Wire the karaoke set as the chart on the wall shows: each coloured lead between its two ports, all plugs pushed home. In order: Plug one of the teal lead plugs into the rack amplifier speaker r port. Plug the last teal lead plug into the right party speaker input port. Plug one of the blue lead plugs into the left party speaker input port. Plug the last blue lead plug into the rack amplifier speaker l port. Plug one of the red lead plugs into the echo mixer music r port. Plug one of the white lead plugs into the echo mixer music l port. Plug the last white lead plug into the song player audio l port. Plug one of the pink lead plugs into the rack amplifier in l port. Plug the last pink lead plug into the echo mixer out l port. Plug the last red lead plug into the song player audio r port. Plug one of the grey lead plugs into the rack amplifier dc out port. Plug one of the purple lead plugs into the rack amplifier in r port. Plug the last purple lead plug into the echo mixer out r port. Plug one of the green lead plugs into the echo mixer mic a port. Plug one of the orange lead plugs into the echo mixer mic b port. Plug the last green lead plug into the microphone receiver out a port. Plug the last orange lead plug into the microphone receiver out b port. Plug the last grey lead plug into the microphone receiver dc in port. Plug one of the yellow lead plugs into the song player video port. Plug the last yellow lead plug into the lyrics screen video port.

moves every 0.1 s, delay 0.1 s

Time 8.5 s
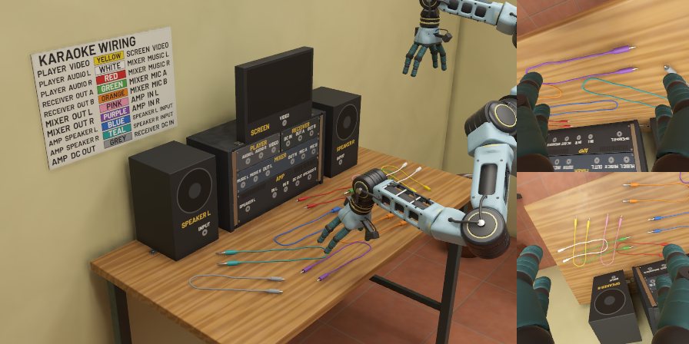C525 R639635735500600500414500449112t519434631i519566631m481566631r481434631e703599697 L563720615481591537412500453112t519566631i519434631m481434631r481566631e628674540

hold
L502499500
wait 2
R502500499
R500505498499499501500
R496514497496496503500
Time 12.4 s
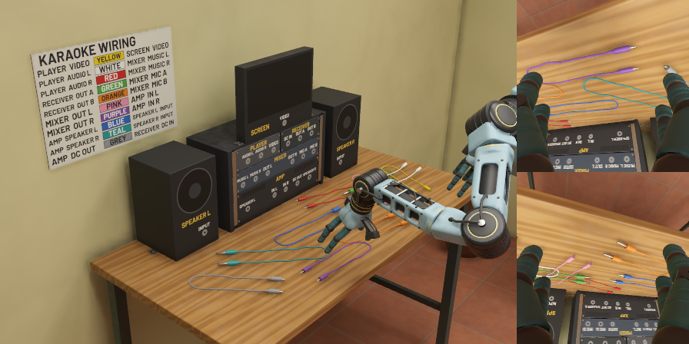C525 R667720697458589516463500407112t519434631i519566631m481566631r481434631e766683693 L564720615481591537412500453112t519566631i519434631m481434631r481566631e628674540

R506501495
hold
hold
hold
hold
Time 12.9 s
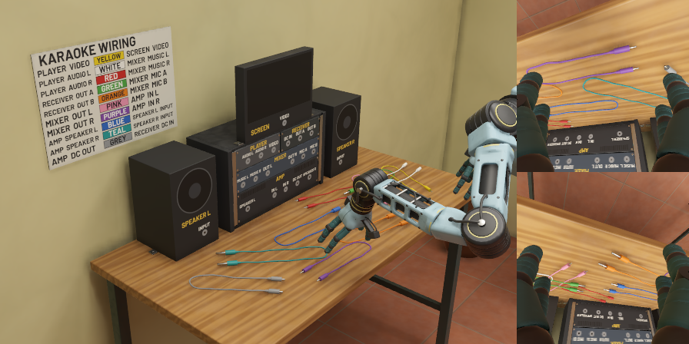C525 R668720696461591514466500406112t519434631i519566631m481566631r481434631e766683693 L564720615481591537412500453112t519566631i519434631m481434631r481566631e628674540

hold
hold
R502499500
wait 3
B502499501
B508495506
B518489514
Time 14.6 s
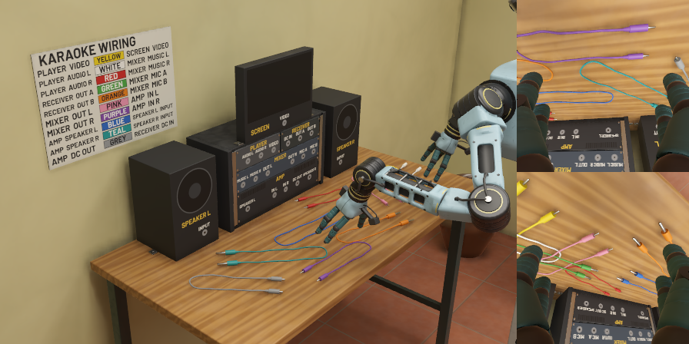C525 R648720731458591506485500401112t519434631i519566631m481566631r481434631e746682743 L562720631474591532423500437112t519566631i519434631m481434631r481566631e639674568

B544475533
B536479527
B526485520
B515491512
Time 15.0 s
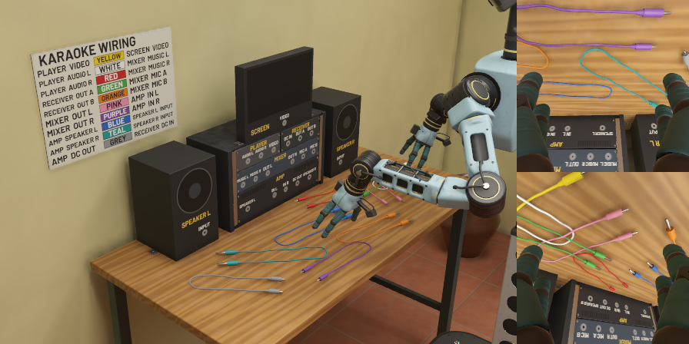C525 R635720748458591501495499400112t519434631i519566631m481566631r481434631e729682773 L559720639471591529429500429112t519566631i519434631m481434631r481566631e643674586

hold
hold
hold
hold
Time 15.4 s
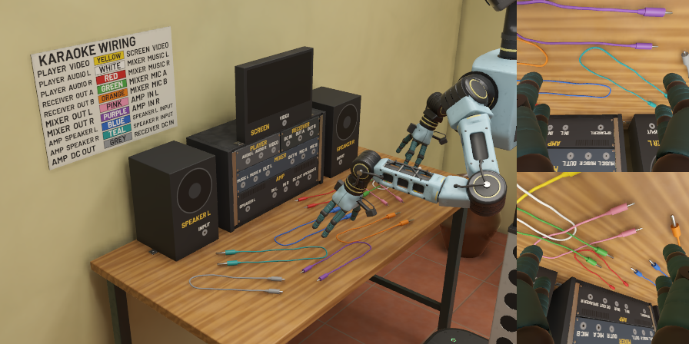C525 R635720747458591502496500400112t519434631i519566631m481566631r481434631e728682775 L559720638470591530430500429112t519566631i519434631m481434631r481566631e644673587

hold
hold
hold
R502499499
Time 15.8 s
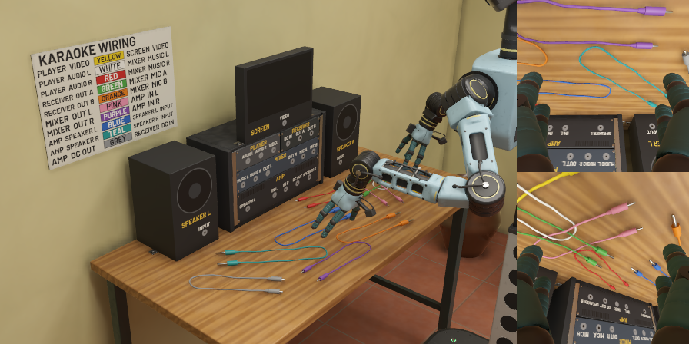C525 R634720748458591501496500400112t519434631i519566631m481566631r481434631e728682774 L559720639470591529430500429112t519566631i519434631m481434631r481566631e643674587

hold
hold
L501499500
hold
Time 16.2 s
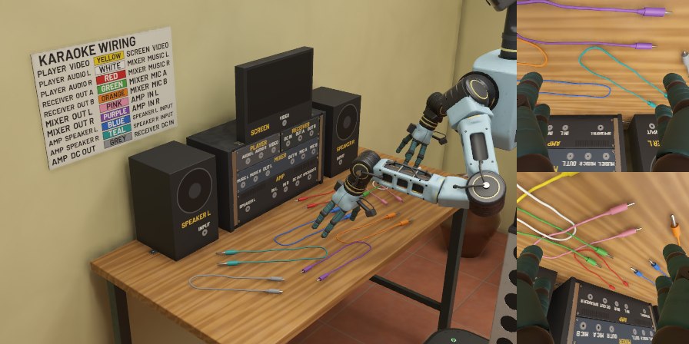C525 R635720748458591502496500400112t519434631i519566631m481566631r481434631e728682774 L559720639470591529430500429112t519566631i519434631m481434631r481566631e643674587

hold
R500492499t500508500i500492500m500492500r500508500 L501489491498510498500t500492500i500508500m500508500r500492500
R499482498500499499500t500512500i500488500m500488500r500512500 L501479483496522497500t500488500i500512500m500512500r500488500
R495466497500491495500t500511500i500489500m500489500r500511500 L500471477493534495500t500489500i500512500m500512500r500488500
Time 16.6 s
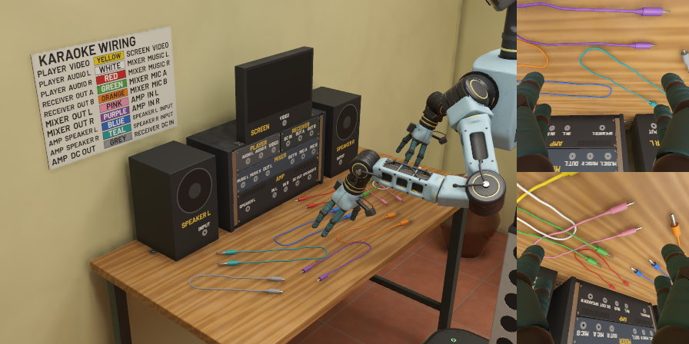C525 R634718748458591502496500400103t519441631i519560632m481560632r481440632e727682775 L559717637474592530424500435103t519559631i519440632m481440632r481560632e641671585

R492461496501481489500t500511500i500489500m500489500r500511500 L499470477492540495500t500489500i500511500m500511500r500489500e472485491
R490489498503468481500t500511500i500489500m500489500r500511500 L499477483493531496500t500489500i500511500m500511500r500489500e478494498
R491526500506458475500t500511496i500489498m500489498r500511498 L499486491496518498500t500489496i500511497m500511497r500489497
R493553502509455473500t500511489i500489492m500489492r500511492 L501494497t500489489i500511491m500511491r500489491
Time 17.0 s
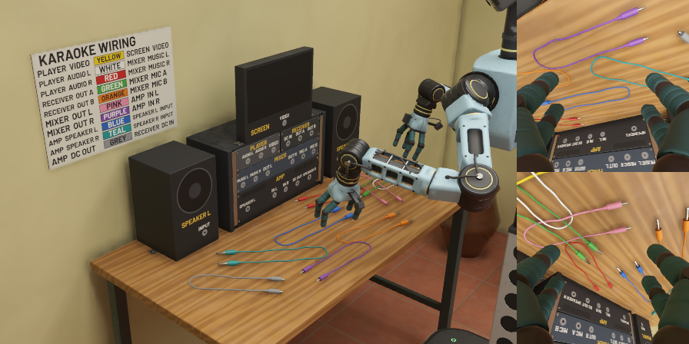C525 R632711747471596495519501402080t519453631i519549631m481549632r481451631e718680778 L559710631489595530406500465079t519547631i519451631m481451631r481549631e635667583

R495561503511457476500t500516482i500487486m500487486r500513486 Lt500493493i500508493m500508493r500492493
R497551502509469484500t500514484i500485483m500485483r500515483 L502499500500501500500t500491497i500515500m500515500r500486500
R499538501t500511489i500487486m500487486r500513486 Lt500498496i500502496m500502496r500498496
R500522501502493497500t500504496i500491490m500491490r500509490 Lt500495498i500509498m500509498r500491498
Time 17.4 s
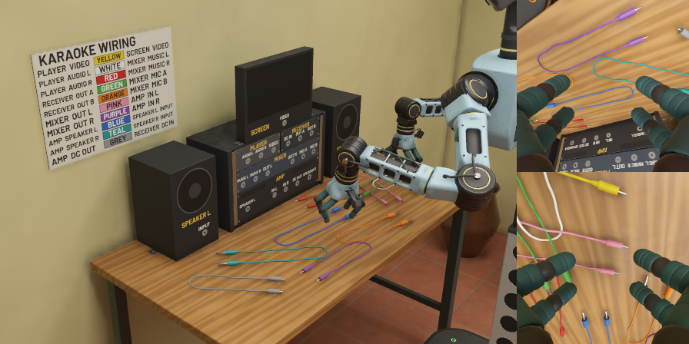C525 R630731747499600499561500421042t519472612i519530616m481530616r481470616e702679776 L559709630490595529405500468053t519535623i519466626m481466626r481535626e634668583

Rt500502498i500497496m500497496r500503496 Lt500487496i500521492m500521492r500479492
Rt500501498i500498497m500498497r500502497 Lt500500499i500500499m500500499r500499499
Rt500502499i500498499m500498499r500502499 Lt500495497i500509497m500509497r500491497
Rt500506497i500490496m500490496r500510496 Lt500507500i500490501m500490501r500510501
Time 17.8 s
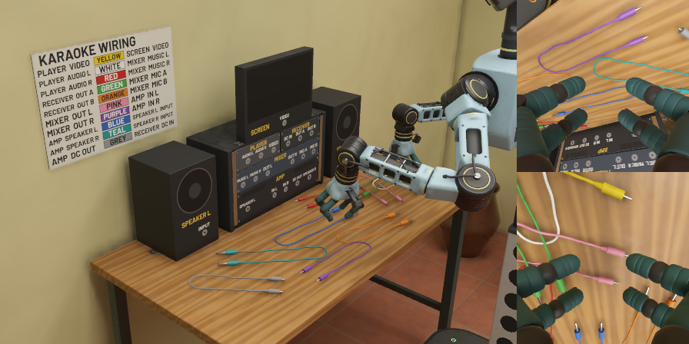C525 R630734748500600499563499422036t519474610i519526611m481526611r481474611e702679775 L559709630490595529405500468039t519530620i519475622m481475622r481525622e634668583

Rt500502499i500497499m500497499r500503499 Lt500497498i500504497m500504497r500496497
Rt500499500i500501499m500501499r500499499 Lt500503499i500493500m500493500r500507500 B504503500
Ri500504501m500504501r500496501 Lt500496497i500503498m500503498r500497498 B514510500
Lt500507500i500490498m500490498r500510498 B526518500
